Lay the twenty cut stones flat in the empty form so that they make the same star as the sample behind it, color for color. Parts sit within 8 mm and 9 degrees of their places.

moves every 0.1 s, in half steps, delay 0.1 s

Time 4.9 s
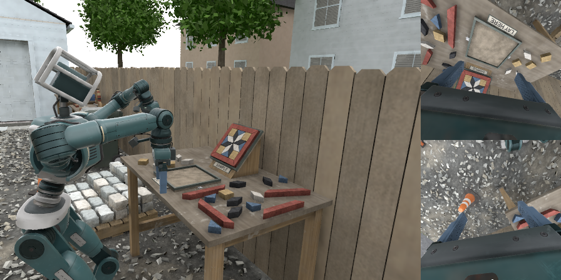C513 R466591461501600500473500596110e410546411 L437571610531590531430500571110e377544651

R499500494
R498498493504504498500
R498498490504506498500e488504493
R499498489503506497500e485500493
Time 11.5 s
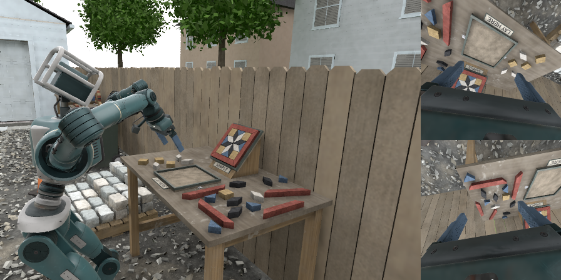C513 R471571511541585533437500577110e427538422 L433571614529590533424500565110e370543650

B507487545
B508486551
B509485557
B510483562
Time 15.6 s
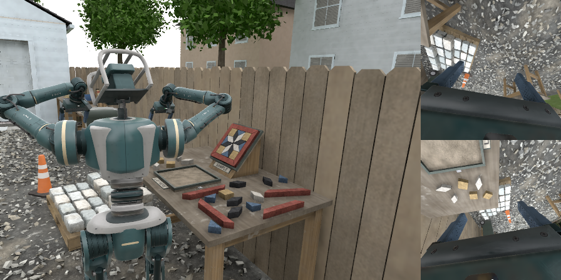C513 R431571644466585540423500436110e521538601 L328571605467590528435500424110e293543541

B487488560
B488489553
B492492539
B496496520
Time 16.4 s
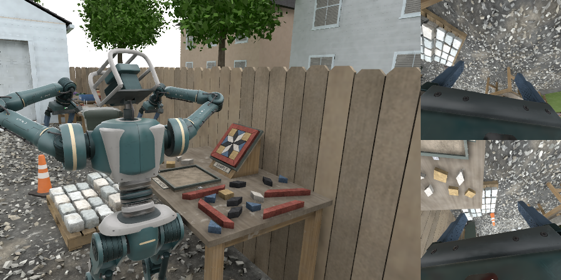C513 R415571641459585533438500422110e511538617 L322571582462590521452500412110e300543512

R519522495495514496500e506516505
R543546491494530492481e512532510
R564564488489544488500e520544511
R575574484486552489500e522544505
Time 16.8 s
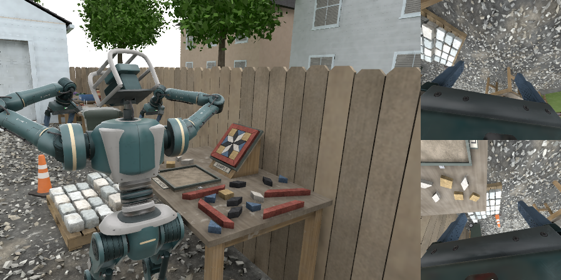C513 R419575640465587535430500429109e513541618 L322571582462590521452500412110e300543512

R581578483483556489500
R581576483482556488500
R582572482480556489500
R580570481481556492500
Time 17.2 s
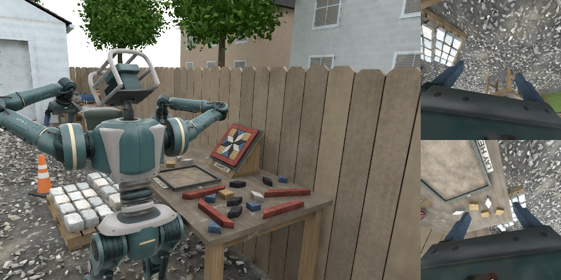C513 R438593637488594533406500466091e520553617 L322571582462590521452500412110e300543512

R579568482481556495500
R579564482480558496500
R578560484480558499500
R575558484480556502500
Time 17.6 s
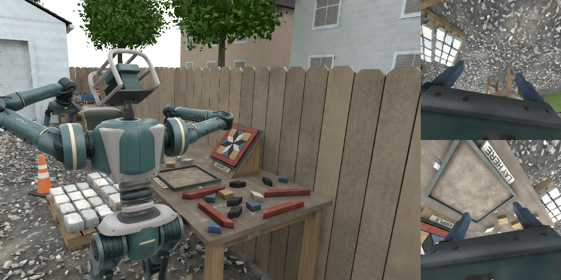C513 R455607633502598521400501508091e529568612 L322571582462590521452500412110e300543512

R575554484481556505500
R577552485482556506500e538572428
R575548487484558507500e536554418
R574546488484558507500e534536414
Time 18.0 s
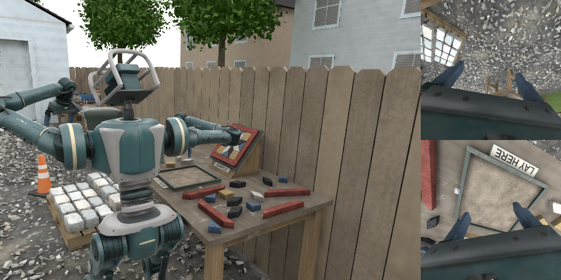C513 R471619630503600506412500548091e538584596 L322571582462590521452500412110e300543512

R574542491488558508500e529520410
R576540492492558506500e525510409
R576538495494558508500e521500411
R577536498495558509500e513502418
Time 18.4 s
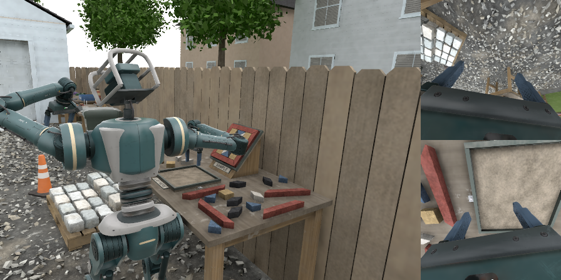C513 R487628628497600497441501580091e543587577 L322571582462590521452500412110e300543512

R577530498496558507500e506512423
R575528500496558507500e503518427
R574526501498558509500e498522433
R574524501500560510500e494518441
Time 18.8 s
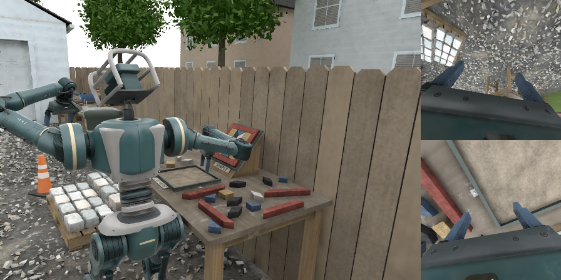C513 R503635628488599497480501598091e544590562 L322571582462590521452500412110e300543512

R576520502501560508500e492518447
R576516505501558508500e491520454
R576514508504558508500e490516461
R578510509505560509500e489518466
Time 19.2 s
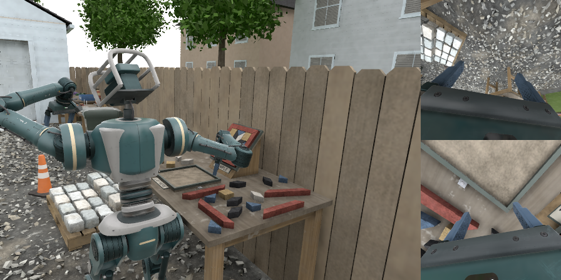C513 R517639629481598503518501598091e542594554 L322571582462590521452500412110e300543512

R576506511506558508500e490516474
R576504511506558508500e491516480
R578502512508558506500e491516482
R578500515508558506500e492516488
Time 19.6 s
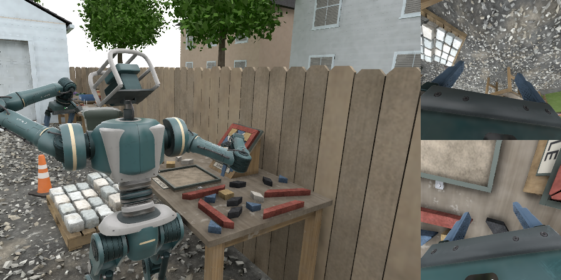C513 R536640631478596518563500578091e540598547 L322571582462590521452500412110e300543512

R580500516509560505500e494514492
R580500516510560503500e494512495
R580498516510558503500e494514498
R583498516512558502500
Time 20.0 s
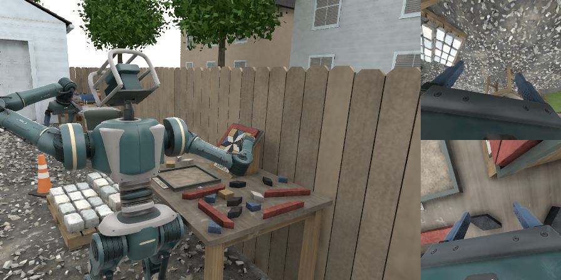C513 R553640635485593532590500544091e539601546 L322571582462590521452500412110e300543512

R583498519512558502500
R583498519513558500500
R583498519513558497500e498512512
R584498517513560497500e499512517
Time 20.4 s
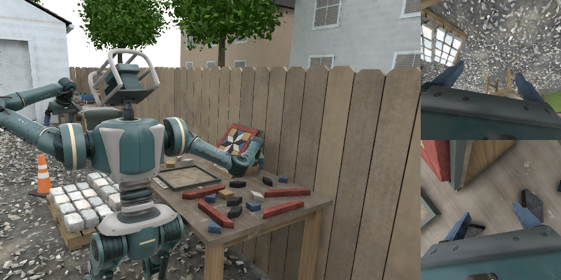C513 R570640638500590544600500502091e538602548 L322571582462590521452500412110e300543512

R583498519511560496500e501508521
R583498519512558495500e504502527
R583498519511558493500e505502532
R583498519509558492500e507498539
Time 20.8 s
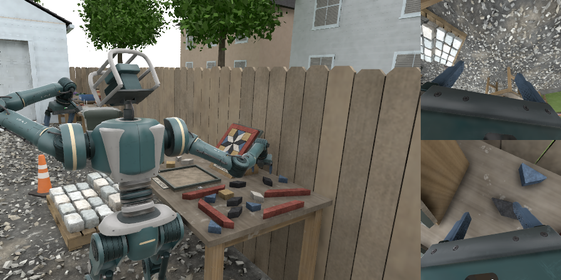C513 R588640642521586546591500459091e539603553 L322571582462590521452500412110e300543512

R582498520510558490500e507496545
R582498520509558489500e505492553
R583498519509558489500e507488565
R580498519506558489500e502484574
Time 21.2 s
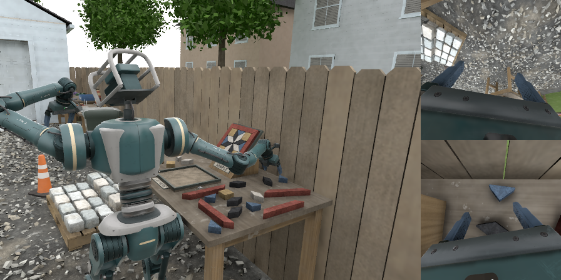C513 R606639646544581538565500424091e540602565 L322571582462590521452500412110e300543512

R570504516506552489500
R558510514503544490500
R539518509501530493500e498472553
R522516505501516496500e502480535
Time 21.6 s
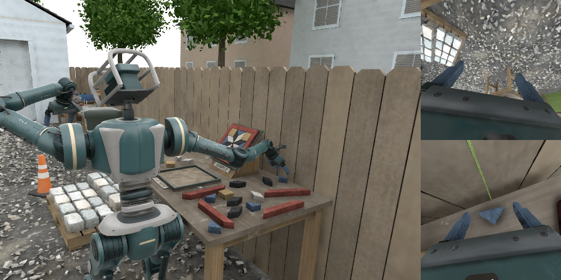C513 R619641649559578523537500407091e540599577 L322571582462590521452500412110e300543512

R510510500500508497500e499490514
R503504503
hold
hold
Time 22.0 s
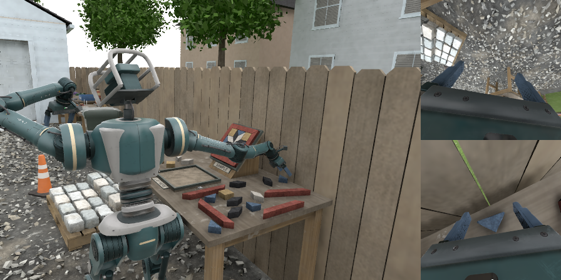C513 R622643650562576518529499404091e540596582 L322571582462590521452500412110e300543512

R496504505500486500500
R494510508500476500500
R495522506500478500500
R495530506500486500500
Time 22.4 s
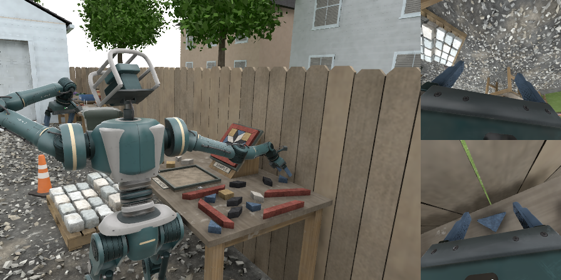C513 R622644651560576524537499407091e540597580 L322571582462590521452500412110e300543512

R497538503499492502500
R499536502
R500528500500500500500
R498518499
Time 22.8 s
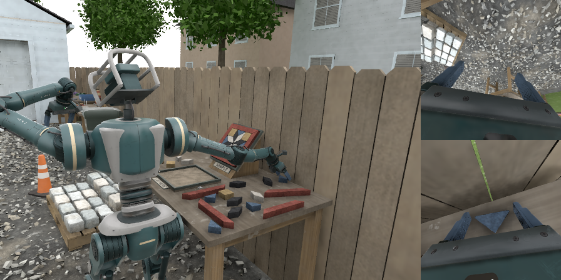C513 R621652652558577528544499410091e539599581 L322571582462590521452500412110e300543512

R498508499
R500502500
hold
R500500500500500500460
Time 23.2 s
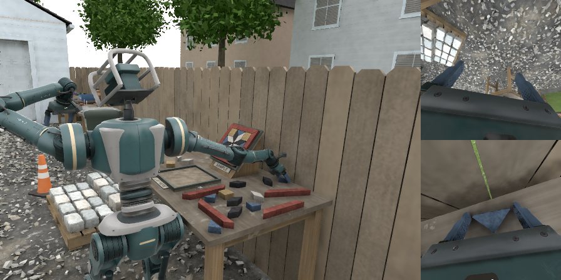C513 R621654651558576527543499410091e539600581 L322571582462590521452500412110e300543512

R500500500500500500460
R500500500500500500460
R500500500500500500460
R500500500500500500460
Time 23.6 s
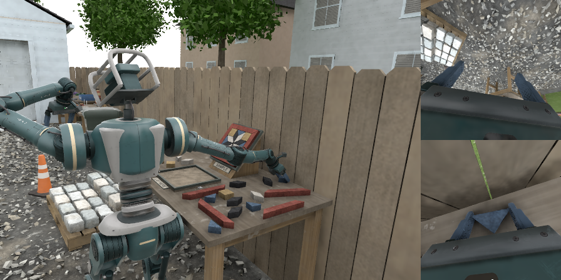C513 R621654651558576527543499410073e539600581 L322571582462590521452500412110e300543512

R500500500500500500490
R500500500500500500490
R500500500500500500490
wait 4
R500474500500500500504
R497448497500504500500e507490482
R481440479500520500500
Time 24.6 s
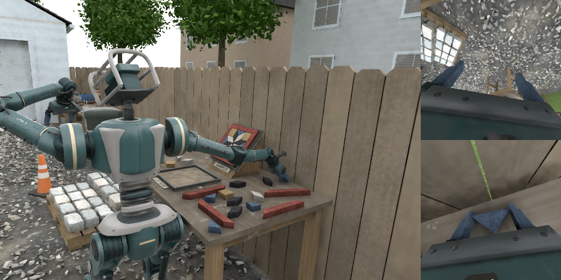C513 R621650651558576527543499410073e540599580 L322571582462590521452500412110e300543512

R465448458501542498500e512486453
R455466445501556498500e514472457
R446486440501560498500e514468473
R444500436500562500500e511466483
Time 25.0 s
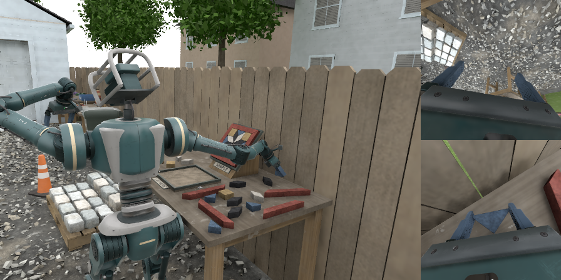C513 R613641642564576508514500401073e542595572 L322571582462590521452500412110e300543512

R443502438500564500500
R441500436500564500500e504482501
R440500438500564500500e503482500
R437500438500564500500e505472504
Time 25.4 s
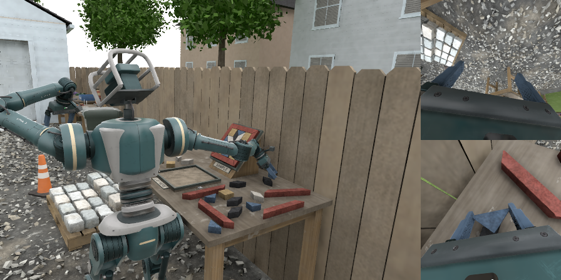C513 R599641627560576476463500407073e544589569 L322571582462590521452500412110e300543512

R436502440500564500500e505464504
R437508438500564500500e505462507
R437520441500562500500e504468508
R448540453500550500500e501474511
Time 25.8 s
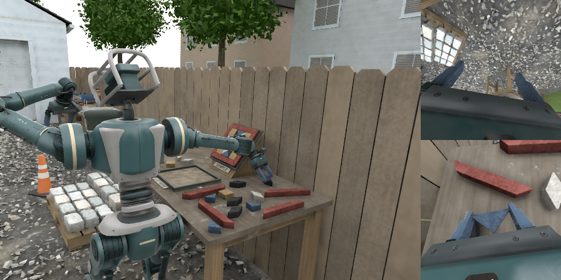C513 R586643615544576452426500433073e545582570 L322571582462590521452500412110e300543512

R464556468500534500500e499490517
R481552482500520500500
R492536494
R497518497
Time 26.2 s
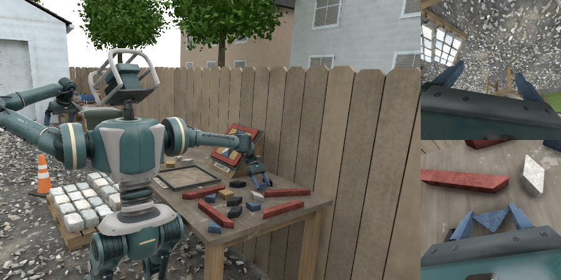C513 R581653610535576445416500446073e545581573 L322571582462590521452500412110e300543512

hold
hold
hold
R502500501500500500510
R500500500500500500509
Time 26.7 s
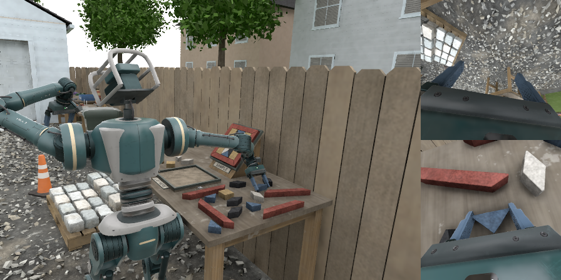C513 R581654610535576445416500446074e545582573 L322571582462590521452500412110e300543512

R500500500
hold
R500486500
R500464500
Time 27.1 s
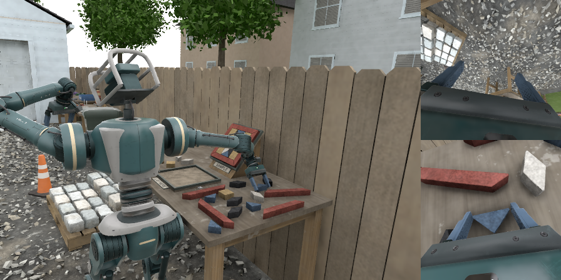C513 R581654610535576445416500446082e545581573 L322571582462590521452500412110e300543512

R507446511506498505500
R517436530518494512500e504492480
R528448548530490520477e501504480
R534474559538486526500
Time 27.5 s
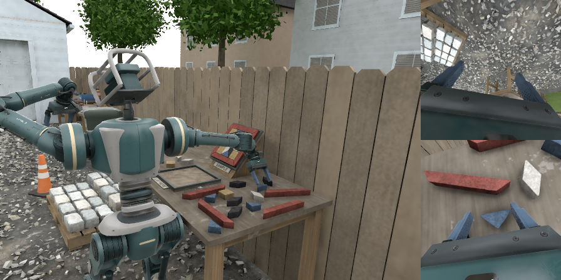C513 R583642614532583453418500443082e545580569 L322571582462590521452500412110e300544512

R538494567542484531500
R538504570540484533500
R535508565537484530500
R531514557533486527500
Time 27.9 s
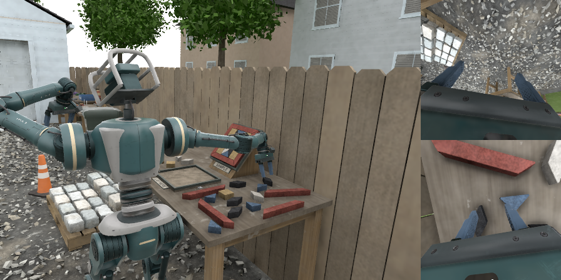C513 R591641628514597483424499434059e544582574 L322571582462590521452500412110e300543512

R523518542525490520500
R514522527515494513500
R507518514508496506500
hold
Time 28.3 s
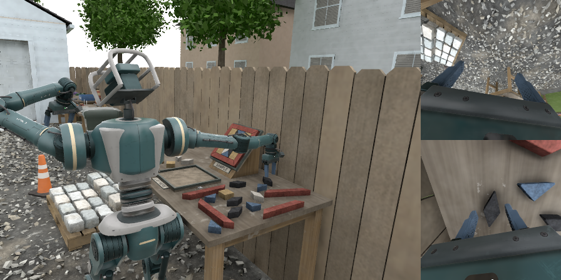C513 R595644636501600499429500430059e542584583 L322571582462590521452500412110e300543512

hold
R500500500
hold
R496502502
R488506505
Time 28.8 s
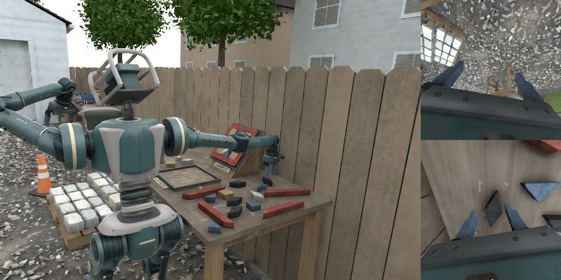C513 R595645637501600500429500429059e542584583 L322571582462590521452500412110e300543512

R486512507
R491520505
R496524502
R497524500
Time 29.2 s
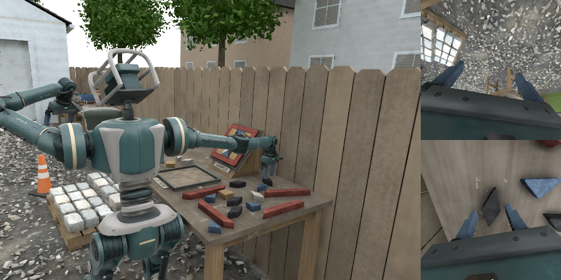C513 R593648638501600500429500429059e542586582 L322571582462590521452500412110e300543512

R500518500
hold
R500502500500498500500
hold
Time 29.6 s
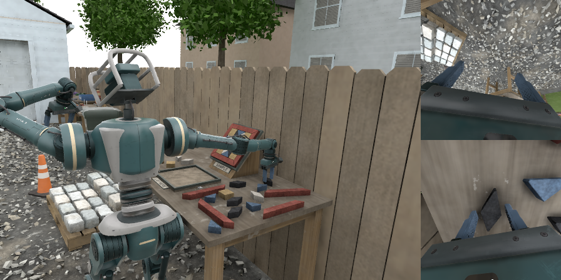C513 R593651638501600500429500429059e542587583 L322571582462590521452500412110e300543512

R500500500500500500460
R500500500500500500460
R500500500500500500460
R500498500500500500460
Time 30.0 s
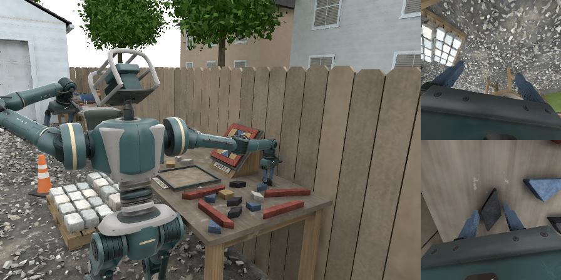C513 R593651638501600500430500429043e542587583 L322571582462590521452500412110e300543512

R500498500500500500460
hold
hold
R500500500
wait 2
R500472500500500500504e502498494
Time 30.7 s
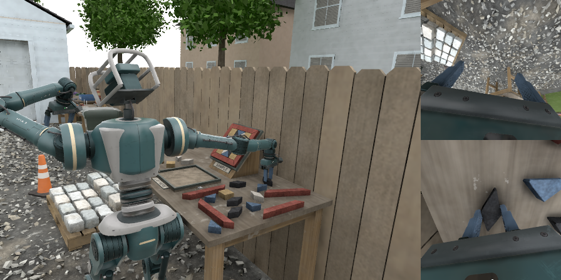C513 R593651638501600500430500429040e542587583 L322571582462590521452500412110e300543512

R493446499
R467438493500496500500
R439440486499490502500
R411454482499486502500e508504421
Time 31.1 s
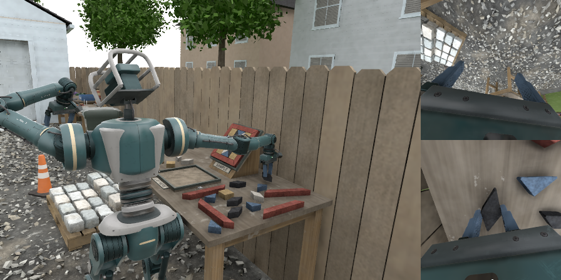C513 R588641637501600499431500427040e544584574 L322571582462590521452500412110e300543512

R389478481500484503500e502516422
R375494483500482503500e499516432
R368500485500482503500e496516445
R364502490500480503500e496512463
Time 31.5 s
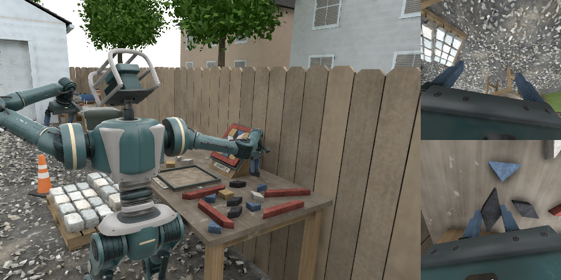C513 R565636633501600500441501419040e544587559 L322571582462590521452500412110e300543512

R360502494500480503500e497510482
R359502499497480503500e498508499
R360502504497480503500e500506516
R360502510500478503500e501500537
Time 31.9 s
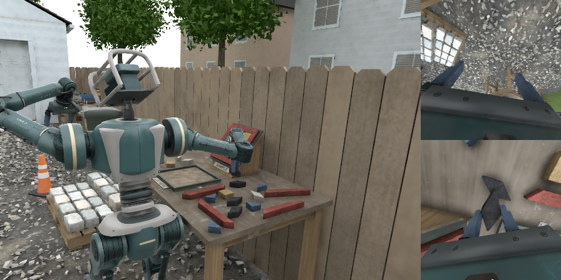C513 R536636632501600499453500412040e544589558 L322571582462590521452500412110e300543512

R361502515500480503500e503494554
R360500520500480503500e501494571
R362500524499480502500e497488593
R373502526499480502500e490482600
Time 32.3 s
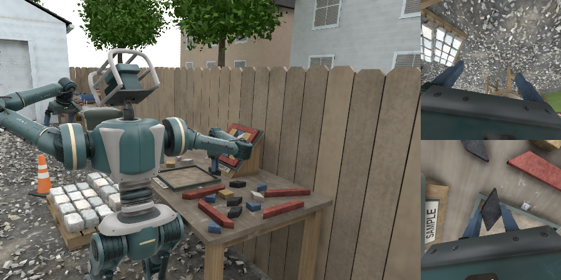C513 R508636635501600500467500406040e544587572 L322571582462590521452500412110e300543512

R390506527499484502500
R415508521500488503500
R445512514500492503500
R470512509
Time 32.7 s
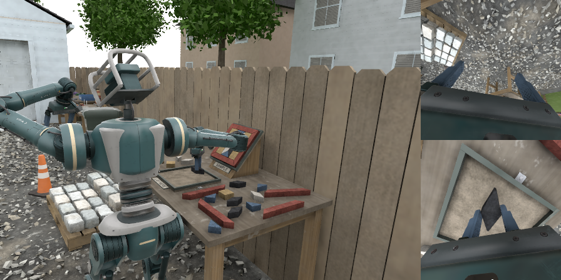C513 R487638639501600499477500403040e541582589 L322571582462590521452500412110e300543512

hold
hold
hold
R499510502502498501490
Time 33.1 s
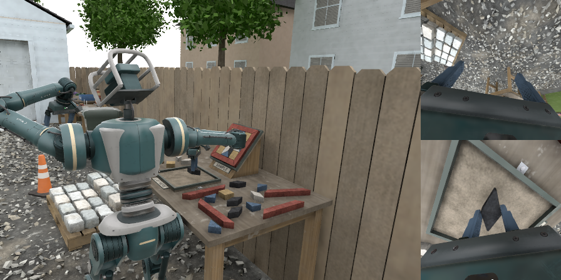C513 R484639640501600499478500402040e540582590 L322571582462590521452500412110e300543512

R496524505
R499534504502500501500
R500534500
R501528498
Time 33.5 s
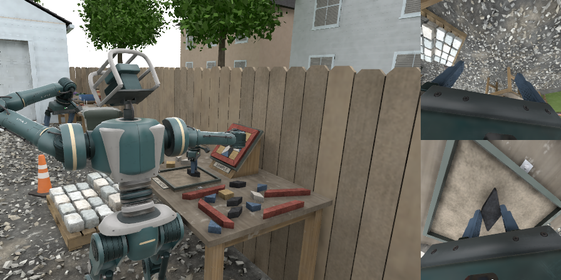C513 R484645641500600500478500402040e540581591 L322571582462590521452500412110e300543512

R500520500
R499512502
R500506500
hold
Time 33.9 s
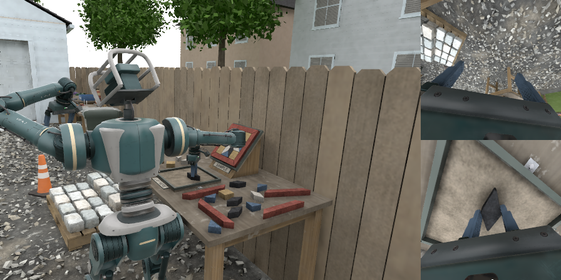C513 R484648641500600500478500402040e540580592 L322571582462590521452500412110e300543512

hold
R500506500499500502510
hold
hold
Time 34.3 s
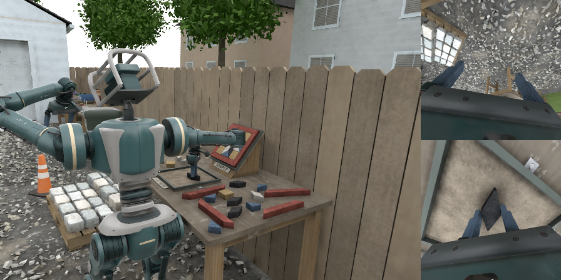C513 R484649641500600500478500402050e540581592 L322571582462590521452500412110e300543512

hold
R501486498502496501500 L500508497
R502462501500492500500e504510488 L498524496498500496500e500498487
R504452501500480500508 L498542493496498492460e497502482
